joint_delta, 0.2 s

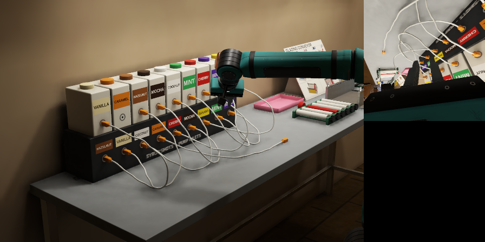R joints -13 -13 105 -41 74 81, 594 -22 223, 37 -56 -74, 87 49 6, 25. Camera -175 1549 700, 49 -82 -30, -86 -51 -2

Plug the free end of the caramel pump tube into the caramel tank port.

R575463542493520536500
